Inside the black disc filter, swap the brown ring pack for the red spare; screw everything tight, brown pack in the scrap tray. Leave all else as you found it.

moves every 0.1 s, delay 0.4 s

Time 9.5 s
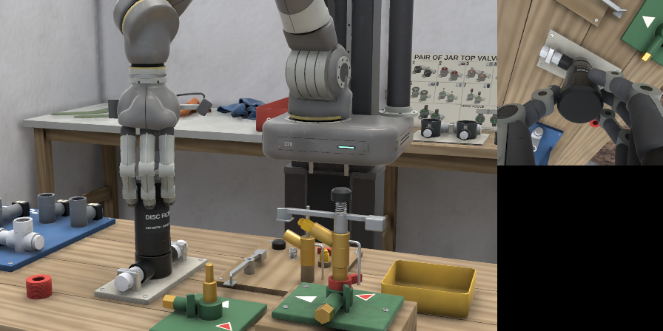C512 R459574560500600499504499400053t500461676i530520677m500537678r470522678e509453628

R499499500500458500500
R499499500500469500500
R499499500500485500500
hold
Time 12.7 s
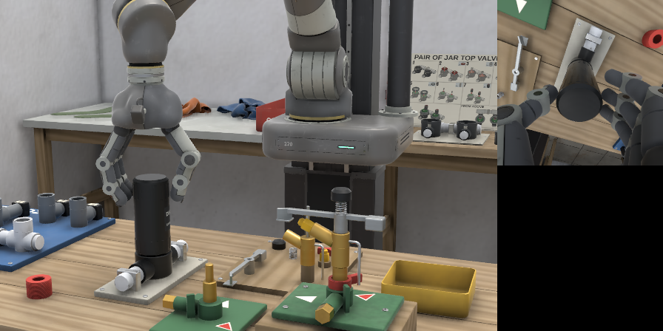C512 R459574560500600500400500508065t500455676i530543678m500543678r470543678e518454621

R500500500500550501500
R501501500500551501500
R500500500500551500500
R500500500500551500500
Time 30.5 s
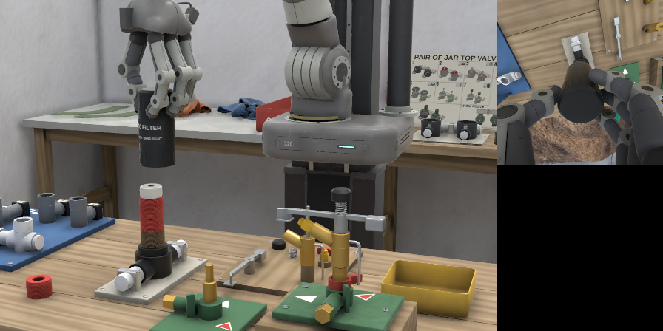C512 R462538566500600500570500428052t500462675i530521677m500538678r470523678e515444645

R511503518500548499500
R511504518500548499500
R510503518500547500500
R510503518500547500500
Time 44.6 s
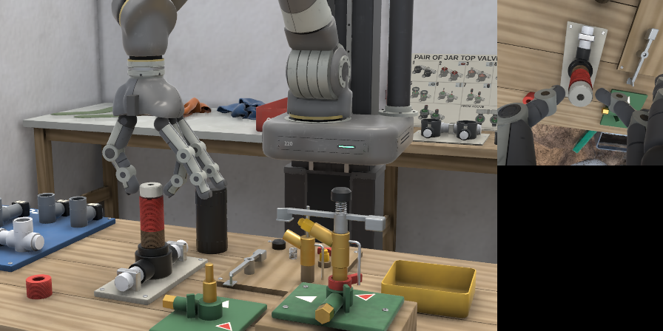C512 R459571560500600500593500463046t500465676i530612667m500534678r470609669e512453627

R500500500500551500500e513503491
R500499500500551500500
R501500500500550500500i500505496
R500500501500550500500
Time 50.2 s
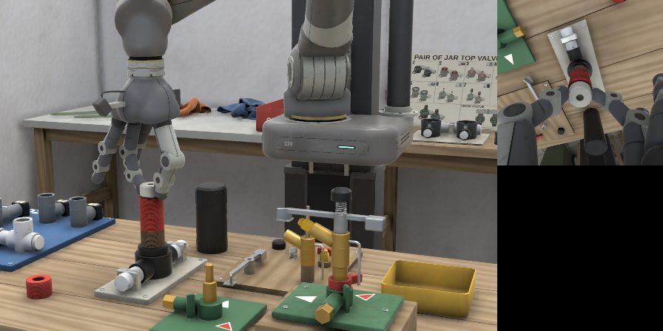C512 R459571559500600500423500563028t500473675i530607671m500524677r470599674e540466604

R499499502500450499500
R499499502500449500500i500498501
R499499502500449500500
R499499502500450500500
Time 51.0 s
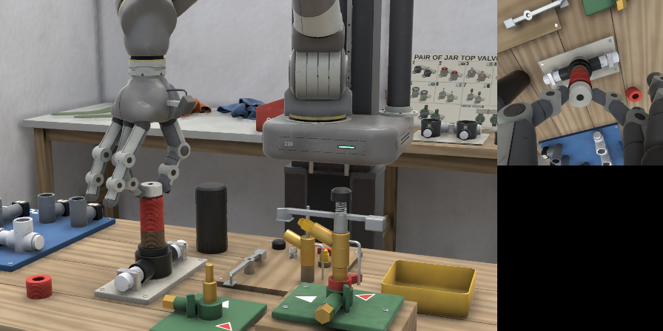C512 R459571559500600499437499423028t500473675i530601674m500525677r470595676e526456617

R498499501500450500500
R498499501500449500500
R499499501500449500500
R499499500500450500500
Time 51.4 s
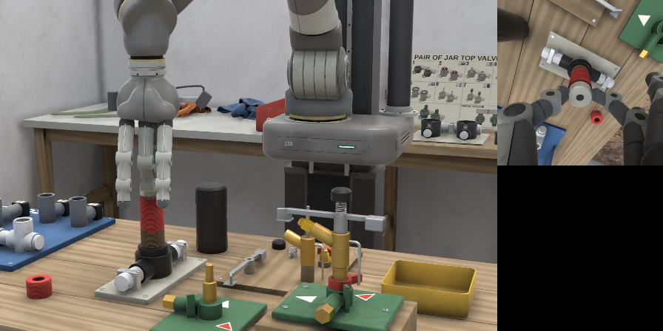C512 R459571560500600500510499400028t500473675i530600674m500525677r470595676e521454621

R499499500501449500500
R499499500501449500500e493500504
R499499500500451500500
R499499500500457500500
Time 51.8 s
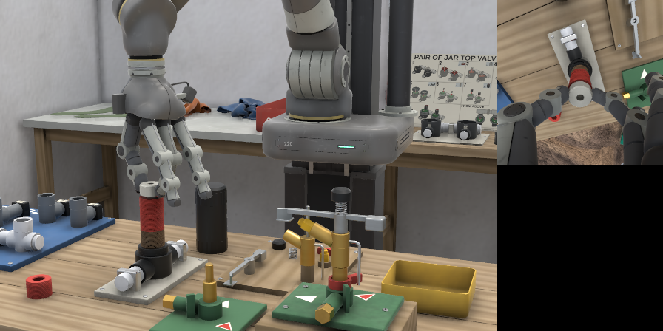C512 R459571560500600499577499436028t500473675i530600675m500525677r470595676e515453625

R499499500500466500500
R500499500500481500500
R500499500500494500500
hold
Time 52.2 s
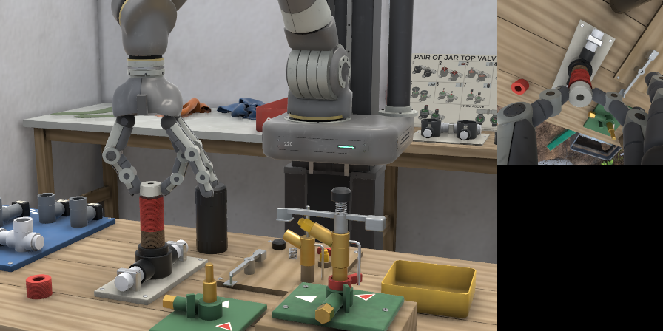C512 R459571560500600500600500499028t500473675i530600675m500525677r470595676e512453627

hold
Rt500484500m500509500r500498500
Ri500494502m500508499r500487505
Rt500484500i500485507m500507499r500485506
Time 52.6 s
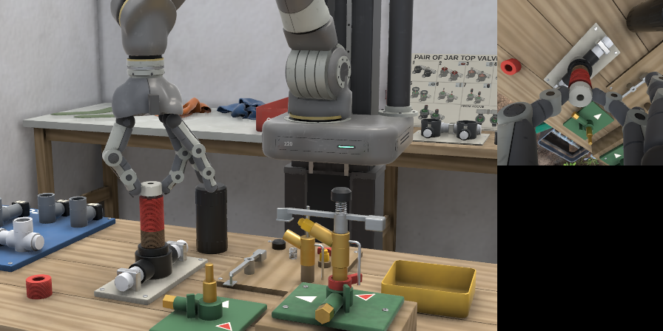C512 R459571560500600500595500532028t500473675i530600675m500525677r470595676e510452629

Rt500485500i500485506m500509500r500485505
R500501501t500494501i500485506m500511501r500484504
Rt500499500i500484505m500509501r500484504
Rt500502501i500484504m500505501r500484503
Ri500484504r500484502
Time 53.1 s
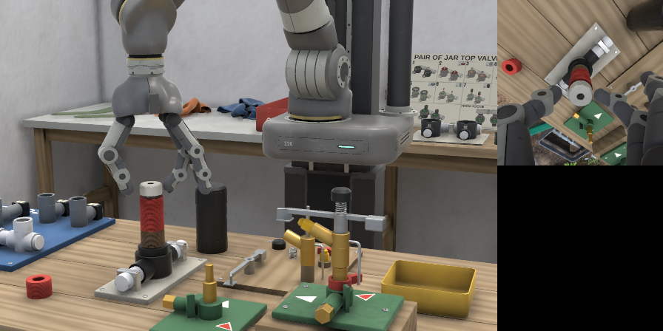C512 R459570560500600500595500531049t500460675i530591678m500531677r470583681e510452629

Ri500487502r500484502
Ri500490501r500484501
Ri500493500r500484500
Ri500493500r500484500
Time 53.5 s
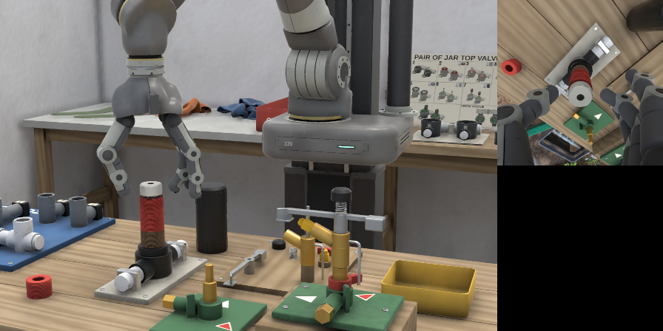C512 R459570560500600500595500531061t500456676i530572684m500541678r470565685e510452629

R500500500500502500500i500493500r500484499
R500499500500512500500i500494500r500484498
R500498500500524500500i500495499r500485498
R500497500500537500500i500495499r500485497
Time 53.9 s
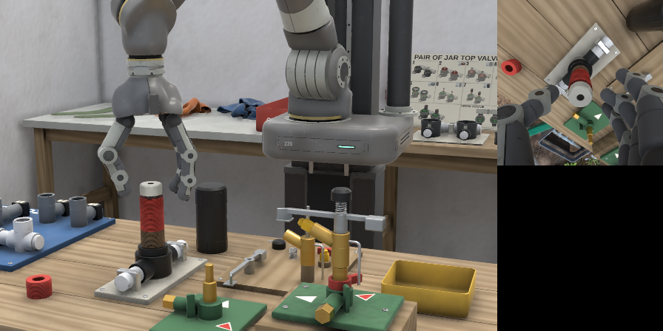C512 R459571560500600500595500531061t500457676i530560686m500541678r470546686e510452629

R500497500500547500500i500495499r500485496
R501496500500551500500i500495499r500485496
R501496500500552500500i500495499r500485495e513500493
R500496500500552500500i500495499r500486495
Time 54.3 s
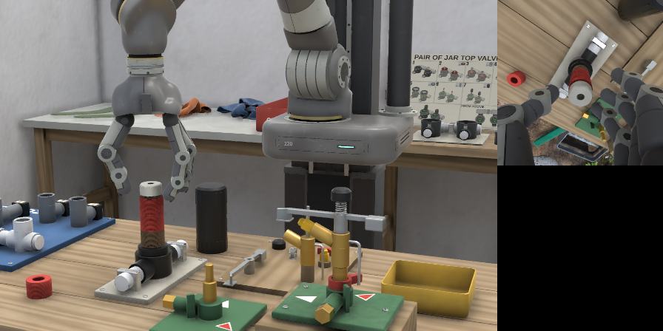C512 R459570560500600500600500505061t500457676i530553685m500541678r470528684e511452628

R500497500500551500500i500495499r500486494
R499499500500551500500i500495498r500486494
R500500500500552500500i500496498r500487493
R500500500501551500500i500496498r500487492
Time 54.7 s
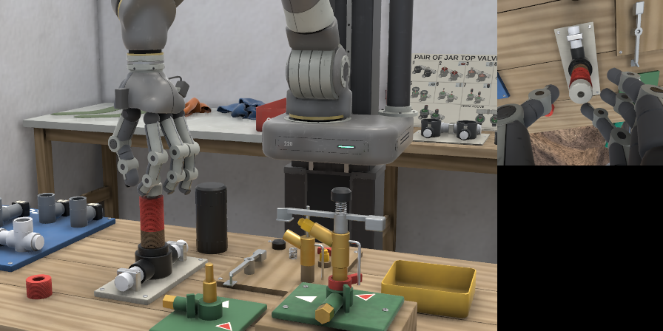C512 R459569560500600500581500441061t500457676i530548684m500541678r470512680e515452626

R500499500500551500500i500495498r500488492e513504490
R500499500500552500500i500495498r500491493
R501500500500552500500i500495498r500493494
R500500500500551500500i500495498r500496495
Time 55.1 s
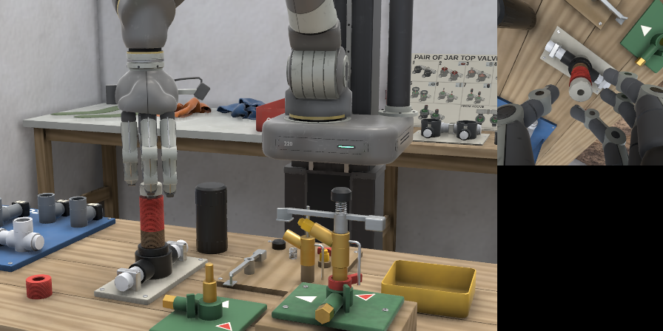C512 R459568560500600500505500400061t500457676i530541682m500541678r470494672e520453623

R500500501500551500500i500496498r500497495
R500500500500551500500r500497496
R500500500500551500500r500497495e516508486
R500500500500551500500r500497495
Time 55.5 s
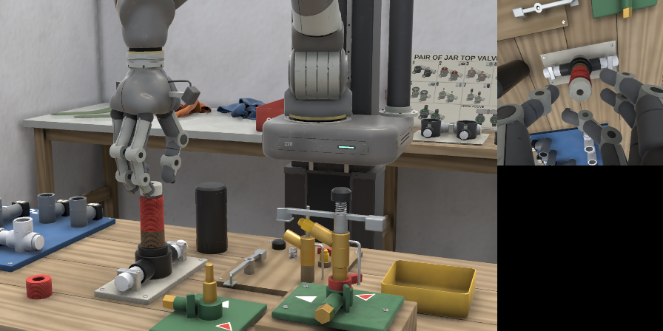C512 R459568560500600500440500420061t500457676i530536680m500541678r470484664e525455619

R500500500500552500500
R500500500500552500500r500498496
R500500500500551500500r500498496
R500500500500551500500r500498496
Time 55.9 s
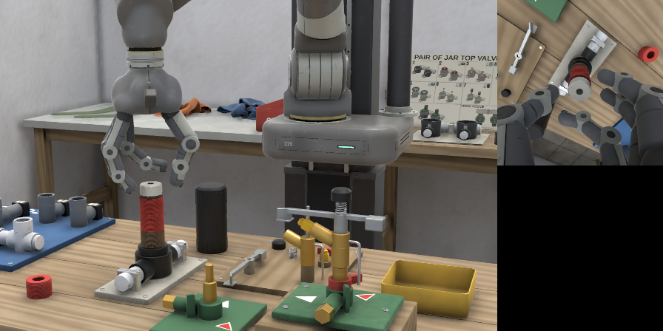C512 R459568560500600500400500495061t500457676i530532678m500541678r470480658e531457614

R500500500501551500500r500499496e518519481
R500500500501551500500r500499496
R500500500500551500500r500499496
R500499500500551500500r500499496
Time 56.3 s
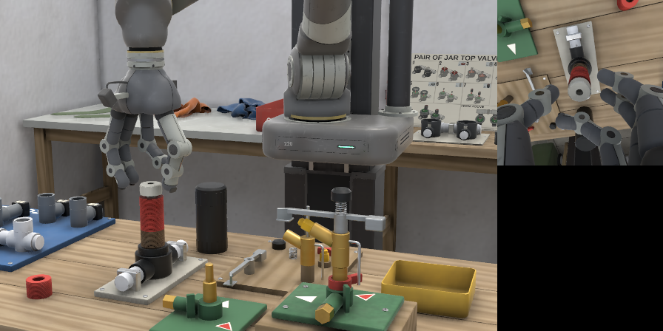C512 R459568560500600500427500568061t500457676i530532678m500541678r470477652e538462608

R500500500500551500500r500499496
R500502500500552500500r500499496
R500502500500551500500r500499495
R499502501500551500500r500499495e511533480
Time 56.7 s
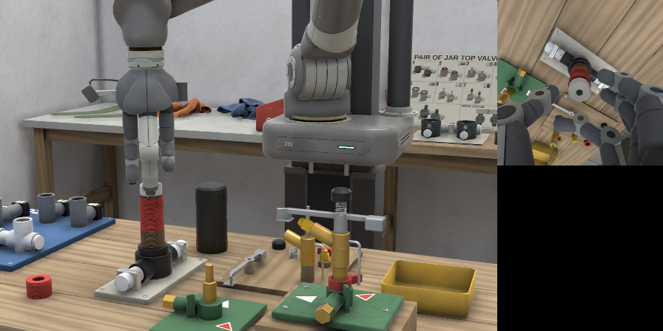C512 R459567560500600500497500600061t500457676i530532678m500541678r470476647e545471600

R500503500500551500500r500499495
R500504499500551500500r500500495
R500504500500550500500r500500495
R500503501500544499500r500500495
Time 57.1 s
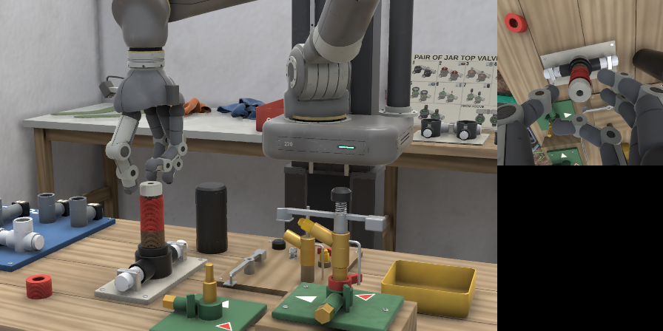C512 R459568560500600500561500579061t500457676i530532678m500541678r470474643e551482592

R500503501500535499500r500500495e500529489
R499501501500519500500r500500495
R499501500500506500500r500500495
Rr500500495
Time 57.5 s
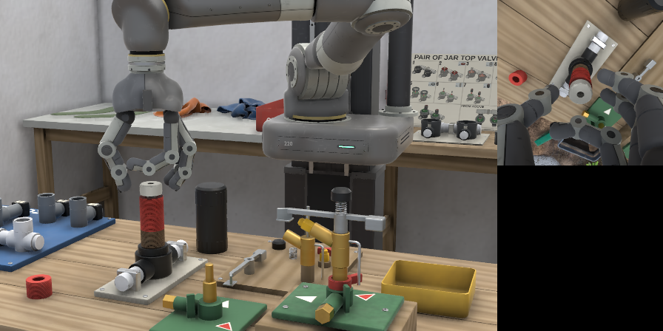C512 R459569560499600500599501513061t500457676i530532678m500541678r470474636e555498584

Rr500500495
Rt500512500m500490500r500500495
Rt500515499m500492501r500500495
Rm500492501r500501495
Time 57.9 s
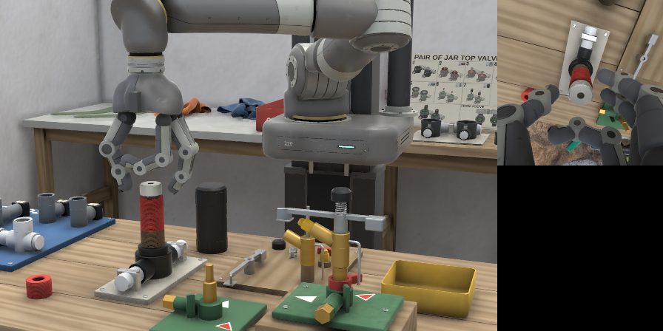C512 R459570560500600500598500479061t500457676i530532678m500541678r470474629e555506581

Rt500508500m500492501r500501496
Rt500503500m500491500r500501496
Rm500490499
Rm500490499r500500499
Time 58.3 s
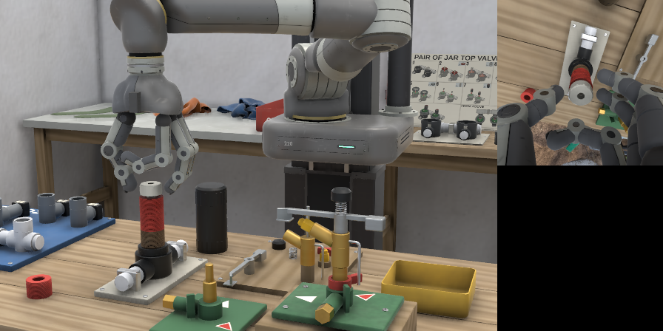C512 R459570560500600500598500479048t500464676i530532678m500535678r470474624e555505581

Rm500489498
hold
Rt500501500
hold
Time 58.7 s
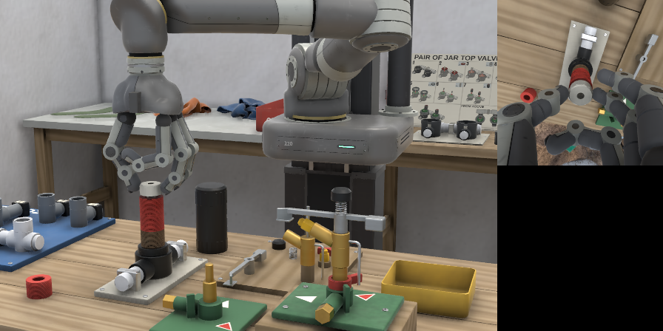C512 R459570560500600500598500480033t500471676i530532678m500527679r470475619e555505581

Rt500503500
hold
R499500500500498500500t500504499
R499500500500488500500
R499500501500475500500
R499500501500462500500
R499499500500453500500
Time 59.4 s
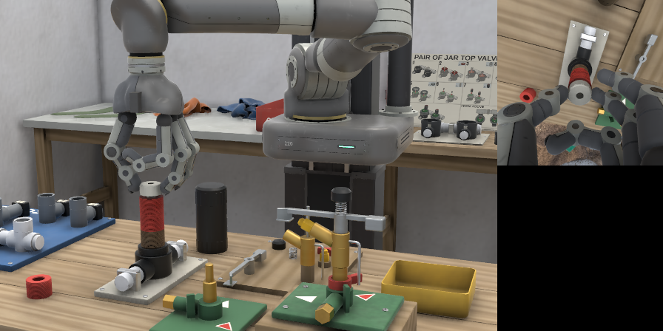C512 R459570560500600500598500480031t500471676i530532678m500525679r470475619e555505581

R499499500500449500500
R499500500500449501500t500499500
R499500500500449501500
R500499500500449500500
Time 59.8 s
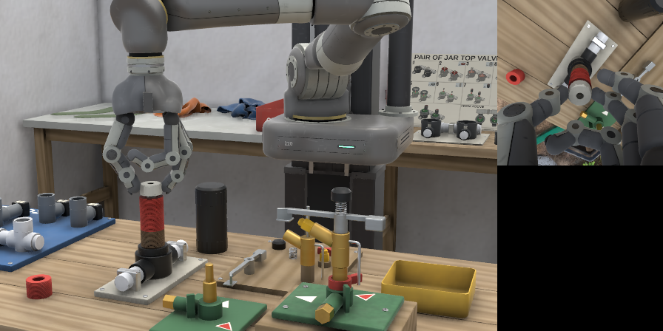C512 R459570560500600500599500515031t500471676i530532678m500525679r470475619e555498583

R499500500500448500500t500501499e489473517
R499500500500448500500t500503499
R500499500500449500500t500504499
R500499499499449500500
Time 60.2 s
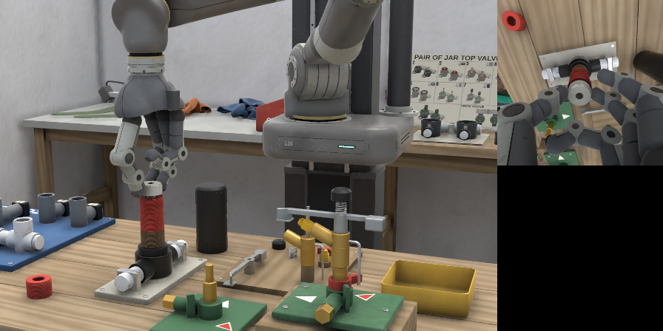C512 R459570560500600500551500586031t500470676i530532678m500525679r470475619e552485590

R500500500499449500500
R500500500500448500500e485482517
R501499500500448500500t500502500
R501499500500449500500t500503500
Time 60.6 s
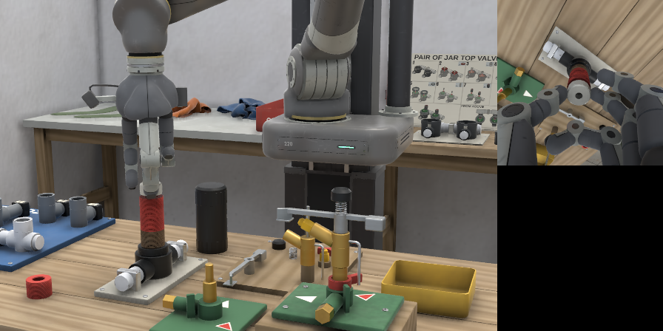C512 R459570560500600500475500597031t500470676i530532678m500524679r470475619e546473598

R501500501500449500500t500505500
R501500500500448500500t500506499
R501500500500449500500t500507498
R500500501500449500500t500508498e487492511
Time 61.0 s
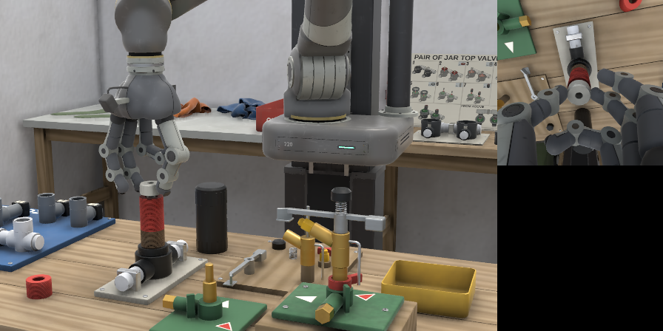C512 R459569560500600500413500550031t500470676i530532678m500524679r470475619e538464606

R500500501500449500500
R500500501500449500500
R500500501500448499500
R500500501500448500500
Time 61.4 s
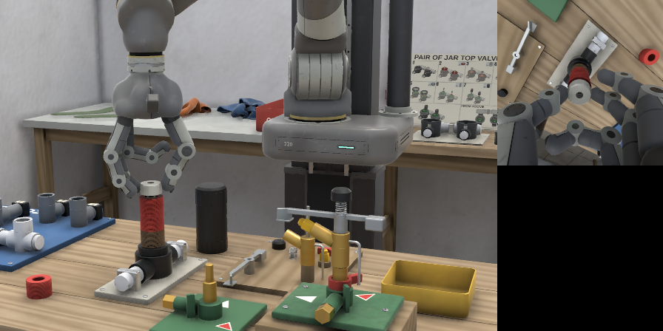C512 R459569560500600500404500474030t500471676i530532678m500525679r470475619e531458613

R500500500500449500500
R500499500501449500500
R499500500501449500500
R500500501500449500500e491498507
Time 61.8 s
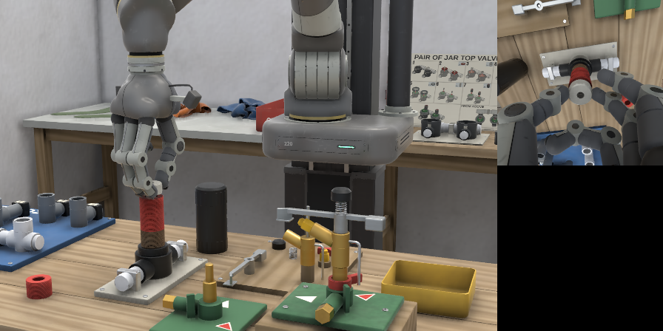C512 R459569560500600500451500413030t500472676i530532678m500526680r470475619e525455618

R500500501500448500500
R500500501500448500500
R500500501500449500500
R500500501500449500500
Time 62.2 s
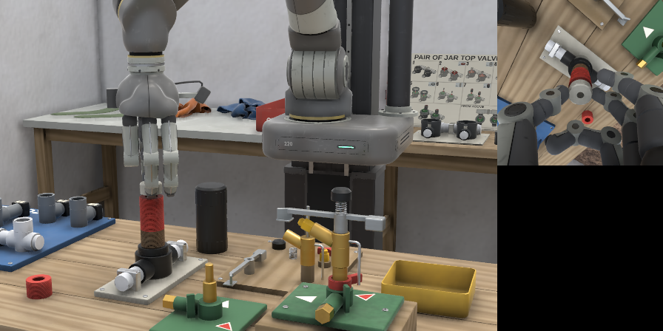C512 R459569560500600500527500404030t500473676i530532678m500526680r470475619e520453622

R500500501501448500500
R500500500501449500500
R500500500500456500500
R500500501500465500500e496500503
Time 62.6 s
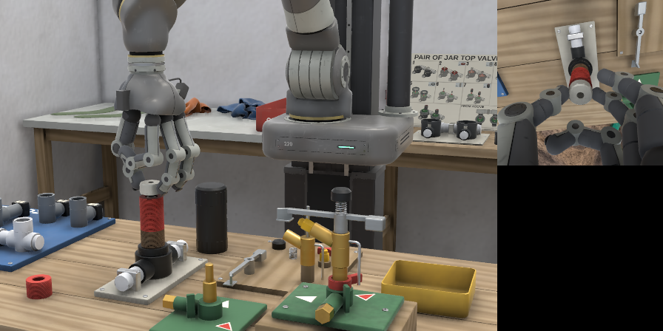C512 R459569560500600500582500443030t500473676i530532678m500526680r470475619e515452626

R500498501500481500500
R500495500500494500500
R500493501
R500493501
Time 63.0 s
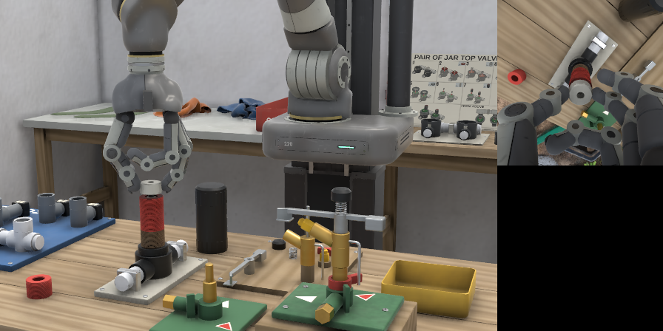C512 R459569560500600500598500521030t500473676i530532678m500526680r470475619e511452629

R500494500
R500495499
hold
R500499500
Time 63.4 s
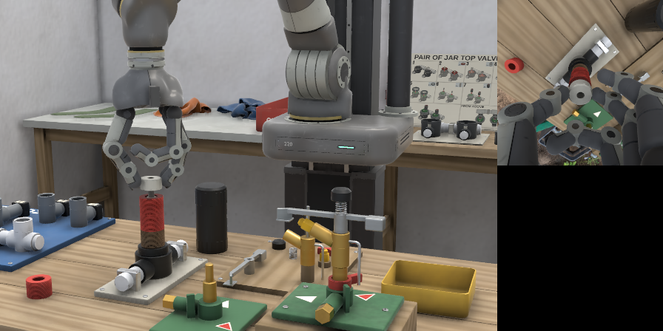C512 R459567560500600500595500532030t500473676i530532678m500526680r470475619e511452630

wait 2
R499500504500509500500
R497500508500520500500
R496500515500534500500
R495500520500546500500
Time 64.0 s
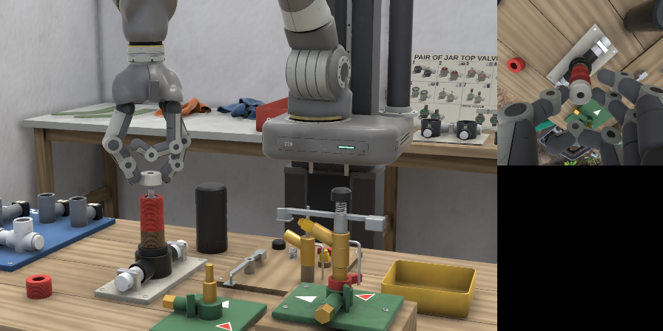C512 R459565560500600500595500531030t500473676i530532678m500526680r470475619e512451630

R494499522500552500500
R494499523500554500500
R494500522500554500500
R494500523500554500500e510496502
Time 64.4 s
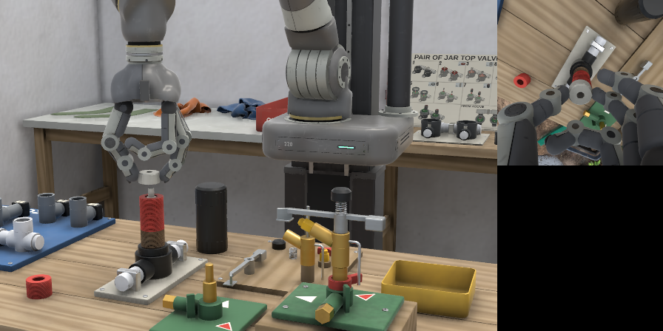C512 R458566563500600500600500502030t500473676i530532678m500526680r470475619e513450631

R494500523501554499500
R494499522501554500500
R494500523500554500500
R495500523500554500500
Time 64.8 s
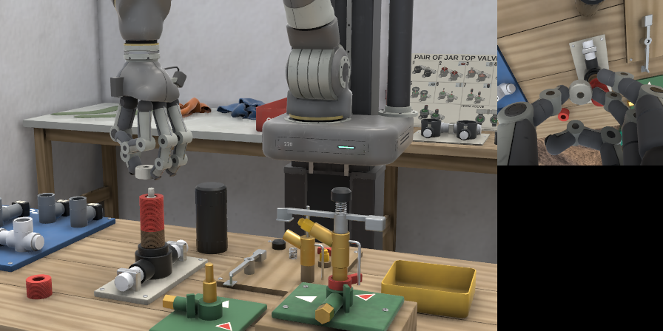C512 R456565572500600500577500436030t500473676i530532678m500526680r470475619e516448634

R494500523500554500500
R494500522501554500500
R494500522501553500500
R494501521500554500500
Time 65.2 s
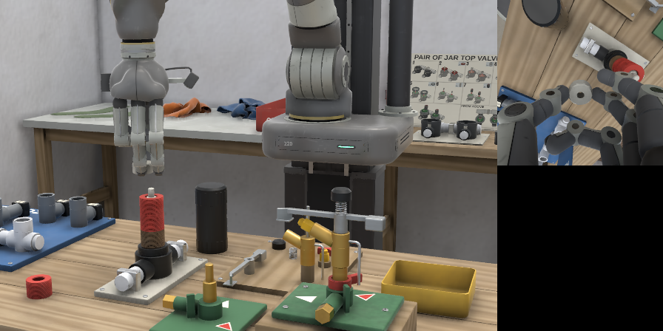C512 R453565582500600500505500400030t500473676i530532678m500526680r470475619e520446636

R494503519500554501500e507501496
R495504518501554500500e508502492
R496506516501554500500e506503490
R496509516500552500500e505504487
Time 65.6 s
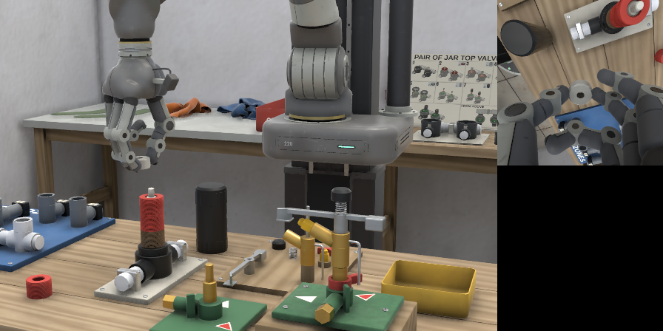C512 R450565593500600500423500436030t500473676i530532678m500526680r470475619e522445637

R496517517500541500500
R495527517500529501500
R496540513500515501500
R498549508500504500500
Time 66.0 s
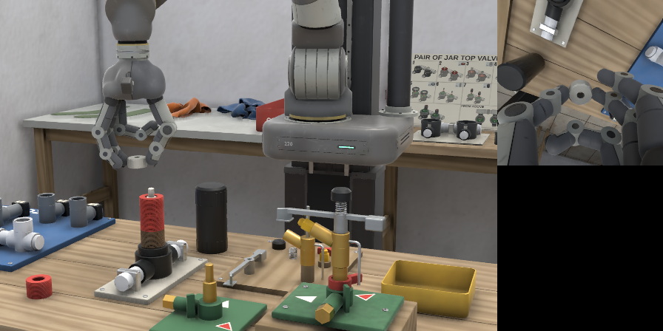C512 R447567601500600500401500514030t500473676i530532678m500526680r470475619e525446634

R499553503500501500500
R500551501
R501542501
R501530500
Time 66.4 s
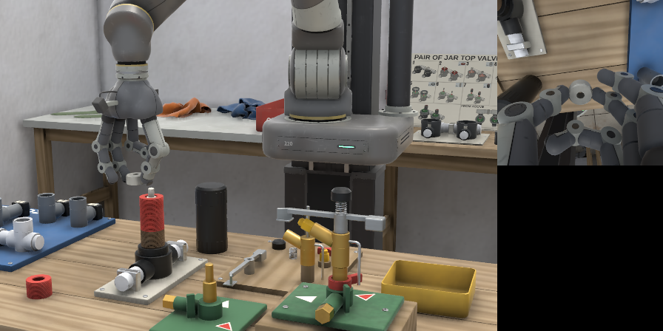C512 R446579608500600500418500557030t500473676i530532678m500526680r470475619e523451626

R500520499
R500513499
R500507500
R501502500
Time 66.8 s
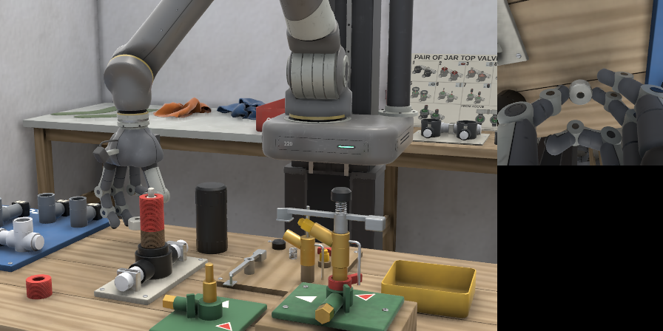C512 R445601609500600501419500559030t500473676i530532678m500526680r470475619e513460615

Rt500498500
Rt500496499
Rt500485499m500510500
Rt500486499m500510501
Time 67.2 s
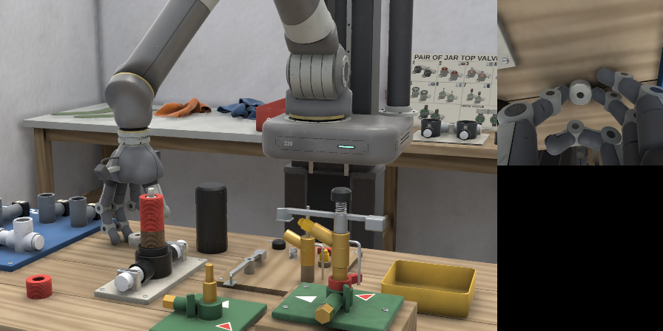C512 R445607609500600500419500558030t500473676i530532678m500526679r470475619e510463613

Rt500485499m500511501
Rm500513502
Rt500497500m500514502
Rt500501501m500515502
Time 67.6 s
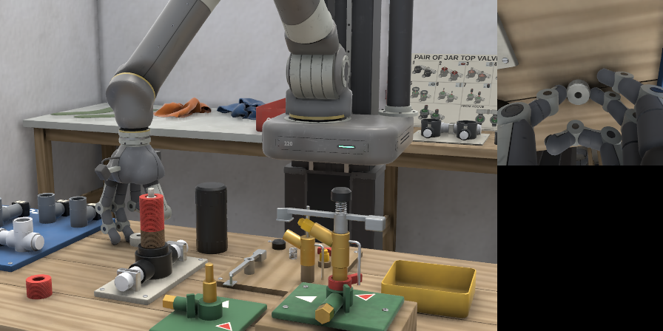C512 R445607609500600500419500558033t500467676i530532678m500524679r470475619e510463613

Rt500503501m500515502
Rm500515501
hold
Rm500508501
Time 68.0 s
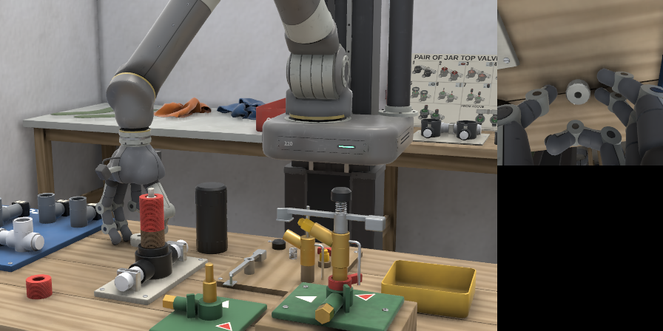C512 R446607609500600500419500558057t500454675i530532678m500534679r470475619e510463613

Rm500500501
Rm500493501
Rm500489500
R500500500m500487499
